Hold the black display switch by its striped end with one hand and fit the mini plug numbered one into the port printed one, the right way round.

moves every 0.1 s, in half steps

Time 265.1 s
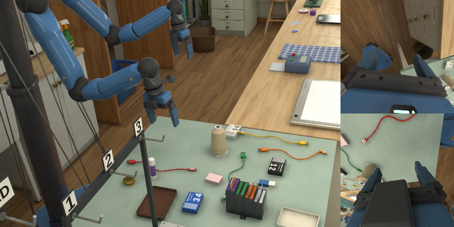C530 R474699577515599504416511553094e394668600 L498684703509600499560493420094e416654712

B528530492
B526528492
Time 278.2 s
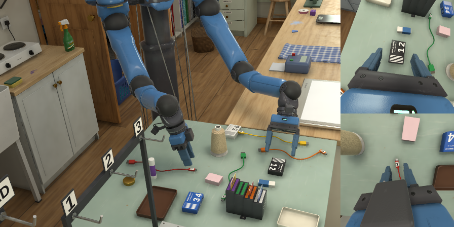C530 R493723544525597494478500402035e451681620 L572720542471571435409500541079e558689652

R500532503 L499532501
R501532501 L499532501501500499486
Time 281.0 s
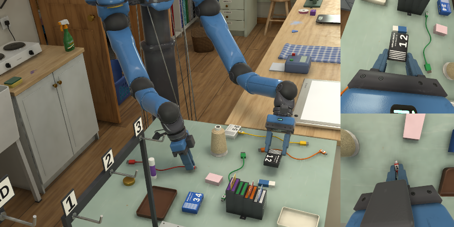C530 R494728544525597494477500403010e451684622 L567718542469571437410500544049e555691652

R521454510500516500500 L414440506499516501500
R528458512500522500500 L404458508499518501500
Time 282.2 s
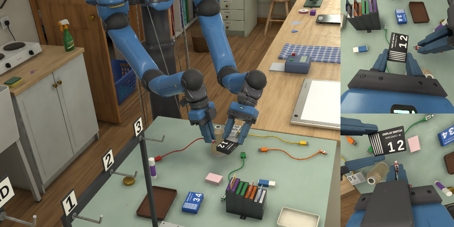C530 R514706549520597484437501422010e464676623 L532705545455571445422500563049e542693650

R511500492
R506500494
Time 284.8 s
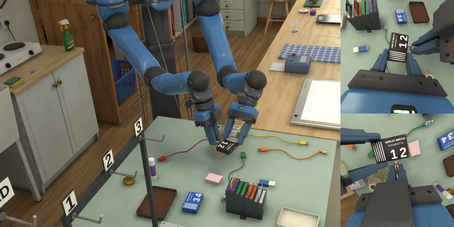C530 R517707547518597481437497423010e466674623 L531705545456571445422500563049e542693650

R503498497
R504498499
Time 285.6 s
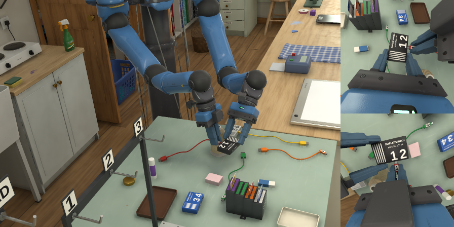C530 R518706546518597482437497423010e467671623 L532705545456571444421500562049e542693650

R513494493 L482500510
R514494492494498494500 L479500513503512503500
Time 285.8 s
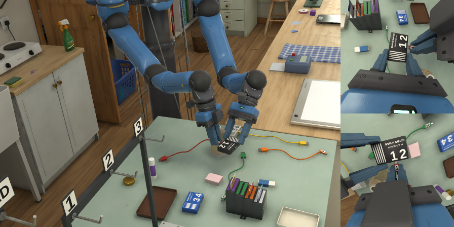C530 R518706546518597482437497423010e467671622 L532705545456570444421501562049e542693650

R517494492 L476500513504512504500
hold
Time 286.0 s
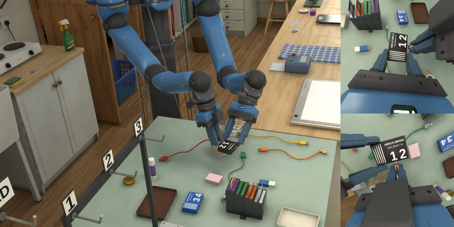C530 R518706546518597481437497423010e467671622 L532705545457571444421500562050e542693650

R516492493496498493500 L474502511503514506500
L477502511
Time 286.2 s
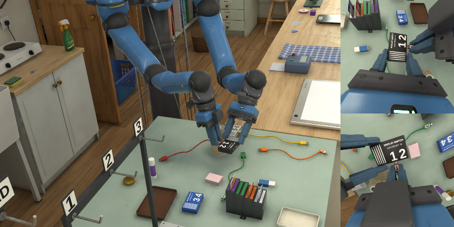C530 R518706546519597482437498423010e467671622 L532705545456570444421500562050e542693650

R513494496496498496500 L480502508503512503500
R511496497497498497500 L484502507503510503500
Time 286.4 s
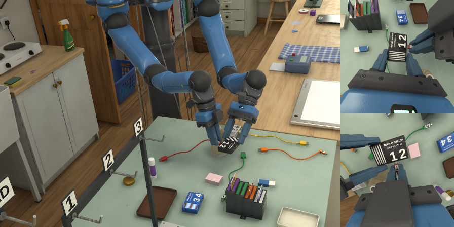C530 R518706546518597482437497423010e467671622 L532705545456570444422501562050e542693650

R507498499499498499500 L490502504501506501500
R504500501499500499500 L494500500501504501500
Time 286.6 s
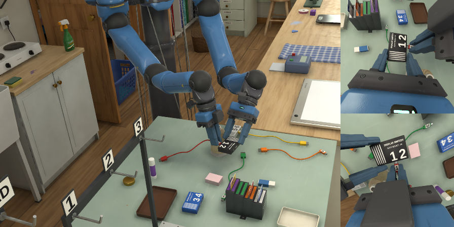C530 R518707546518597482437497423010e467670622 L532705545456571444422500562050e542693650

R501500501500500500500 L497500500501502499500
R500500503 L500500500
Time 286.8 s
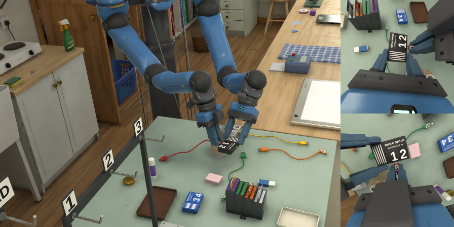C530 R519707546518597482437497423010e467671622 L532705545456571445422500563050e542693650

L500498500
hold
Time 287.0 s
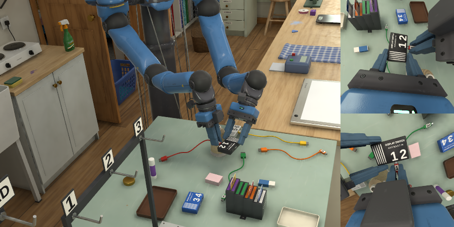C530 R518707546518597482437497423010e467671622 L532705545456571445422500563050e542693650

L500498500
hold
hold
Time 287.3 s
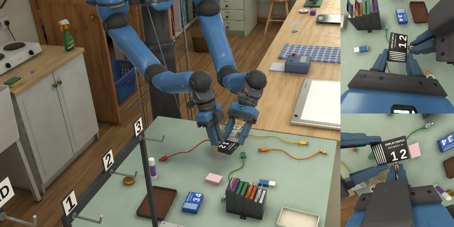C530 R518707546518597482437497423010e467671622 L532705545456571445422500563050e542692650

R499500501499498499500
R499500501497496497500
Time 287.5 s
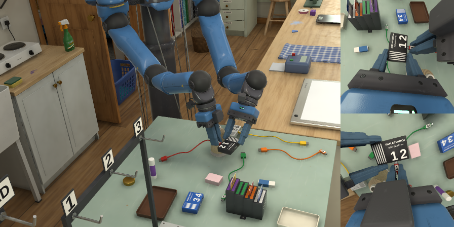C530 R518707546519596481438497422010e467671623 L532705545456571445422500563050e542692650

R500500500499496496500
R499500499499496496500
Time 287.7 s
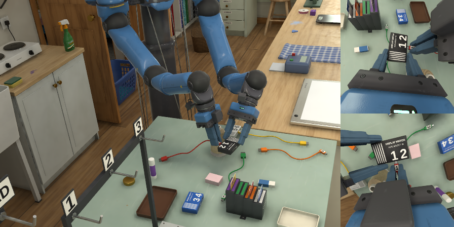C530 R518707546521596481439498421010e466672623 L532705545456571445422501563050e542692650

R499500499497496497500
R500500500497496497500
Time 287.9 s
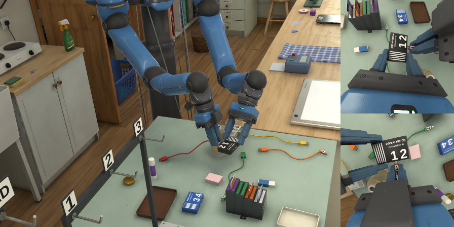C530 R518707546522596481440498420010e466674623 L532705545456571445422501563050e542693650

hold
hold
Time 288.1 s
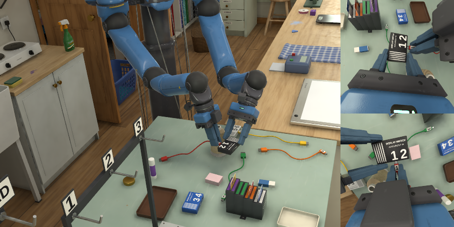C530 R518707546523595480441498420010e465674623 L532705545456571445422501563050e542693650

hold
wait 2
R501500499499500499500
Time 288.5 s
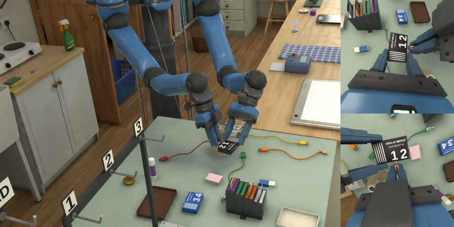C530 R518707546523595480441498420010e465674623 L532705545456571445422501563050e542693650

R504500499
hold
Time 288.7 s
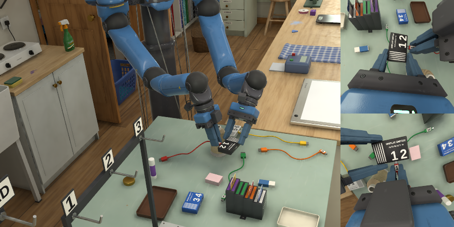C530 R519707546523595480441498420010e465674623 L532705545457571445422501562050e542693650

R504498499
hold
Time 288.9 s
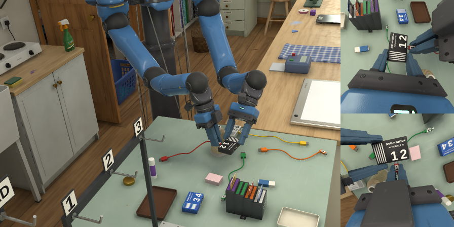C530 R519707546523595480440498420010e466674623 L532705544457571445422501562050e542693650

R504498499
hold
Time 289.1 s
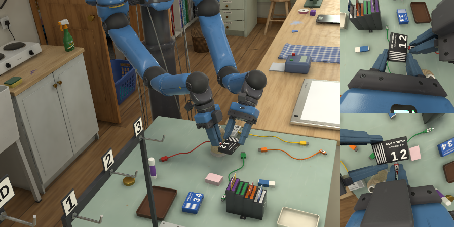C530 R519707546523595480440498420010e466673623 L532705544457571445422501562050e542693650

hold
hold
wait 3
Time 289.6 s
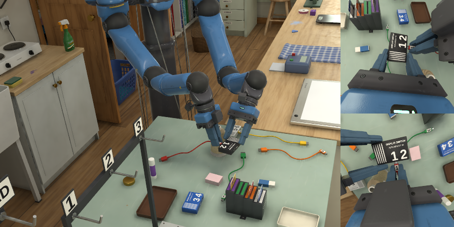C530 R519707545523595480440498420010e466673623 L532705544457571444422501562050e542693650

R504498499499498499500 L493500504500504503500
R506498497497498497500 L491500506
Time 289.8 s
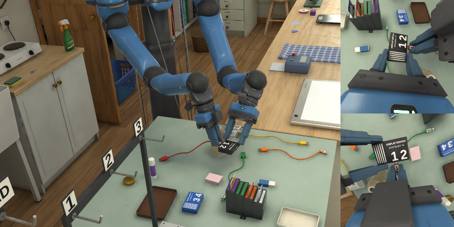C530 R519707545523595480441498419010e466673623 L532705544457571444422501562050e542693650

R506496497 L490498507
R506496497 L489498506503506503500
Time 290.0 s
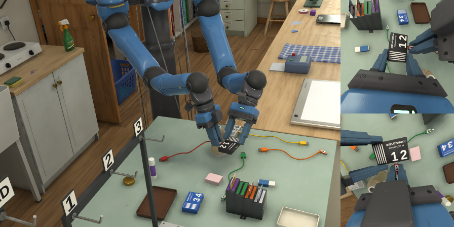C530 R519707545523595480441498419010e466674623 L532705545457571444421501562050e542693650

L489500506
R507498496497500497500 L490500507
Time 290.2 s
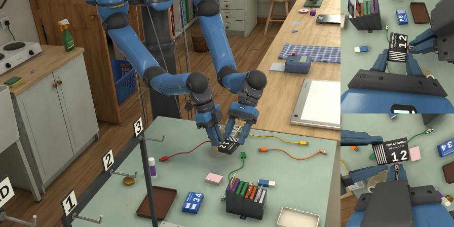C530 R519707545523595480441498419010e466673623 L532705545456571445422500562050e542693650

hold
hold
R506496497
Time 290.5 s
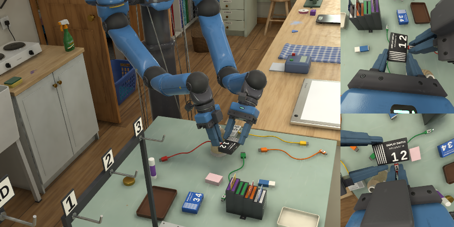C530 R519707545524595480441498419010e466673623 L532705545457571444421500562050e542693650

hold
hold
R509496494 L487500507
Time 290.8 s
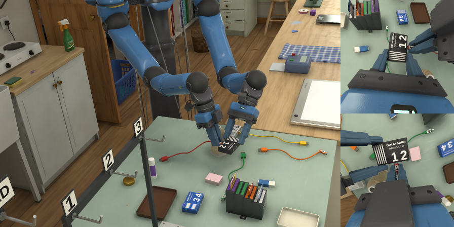C530 R519707545523595480441498419010e466673623 L532705545457571444421500562050e542693650

R511496494 L486500508501508501500
R511494494496500496500 L484500510503510503500
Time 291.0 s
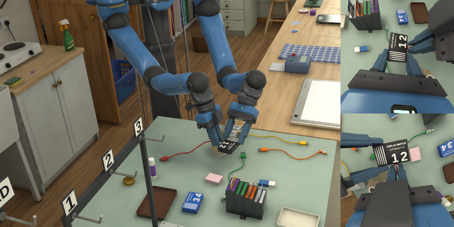C530 R520707545523595480441497419010e466673623 L532705545456571445422501562050e542693650

R513494493 L484500510
R513494493497500494500 L483500508501508504500
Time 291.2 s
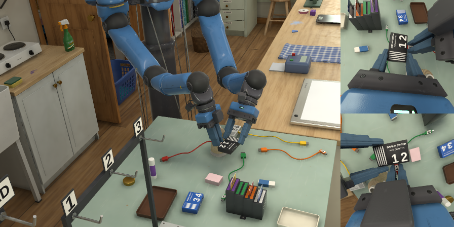C530 R520707545524595480441498419010e466673623 L532705545457571444422501562050e542693650

R513494493 L482502510
R513494493494500494500
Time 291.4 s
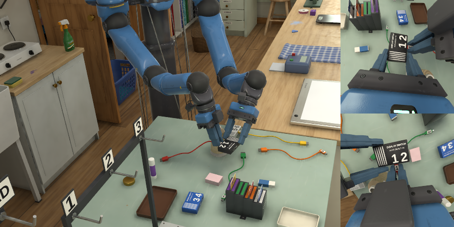C530 R520707545524595480441498419010e466672623 L532705545457570444421501562050e542693650

L480500511504512504500
hold
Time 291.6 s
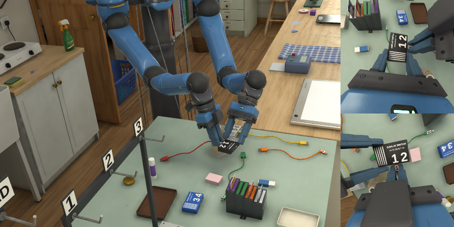C530 R520707545524595480441498419010e466673623 L532705545456570444422501562050e542693650

hold
R514494492
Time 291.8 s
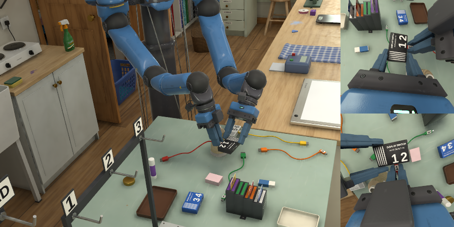C530 R520707545524595480441498419010e466673623 L532705545456570444422501562050e542693650

R513494493 L482502510
R511496494496500496500 L483502508503510503500
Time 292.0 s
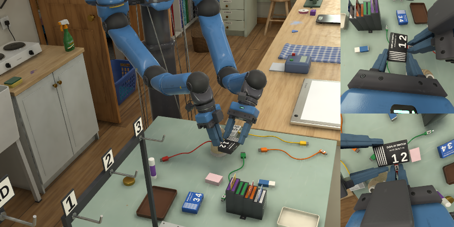C530 R520707545524595480441498419010e466673623 L532705545456570444422501562050e542693650

R507498496497500497500 L487502507503506503500
R504498499499500499500 L491500506503504503500
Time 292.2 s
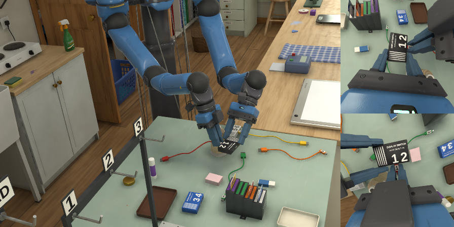C530 R520707545524595480441498419010e466673623 L532705545456571444422501562050e542693650

R501500499500500500500 L496500501501504501500
R500500500 L500500500500502500500
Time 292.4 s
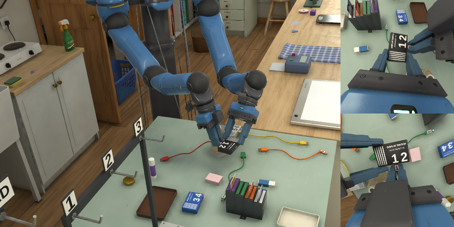C530 R520707545524595480441498419010e466672622 L532705545456571445422500563050e542693650

R499502501499502501500 L503498497500500500500
R497502503 L504498499500498500500
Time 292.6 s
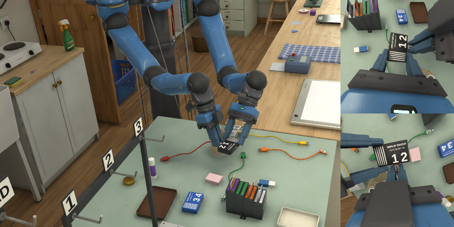C530 R520707545523595479440497420010e466673623 L532705544456571445422500563050e542693650

R497500503501500501500
L504498499499498499500
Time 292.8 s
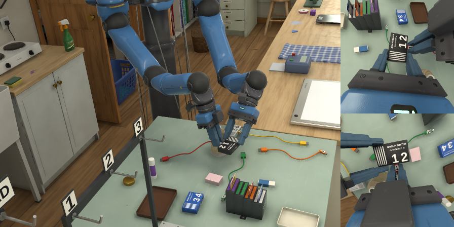C530 R520707545523595480441497420010e466673623 L532705545456571445422500562050e543693650

hold
hold
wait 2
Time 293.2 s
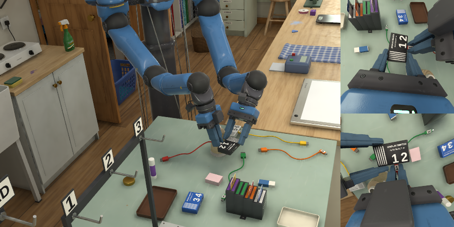C530 R520707545523595480441498420010e466672623 L532705544456571445422500563049e543693650

L501498501
R499498501500500500510 L500498503500500500500
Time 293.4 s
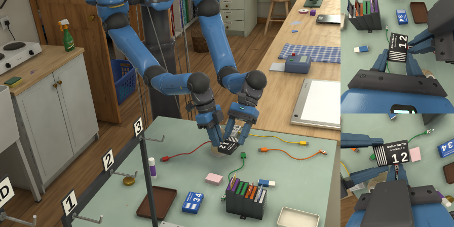C530 R520707545523595480441498420010e466672623 L532705545456571445422501562049e542693650

R500498500500500500506
hold
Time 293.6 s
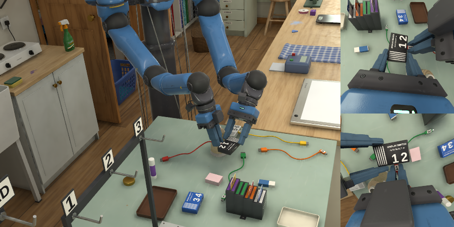C530 R520707545523595480441498419011e466672623 L532705545456571445422500562049e543693650

hold
hold
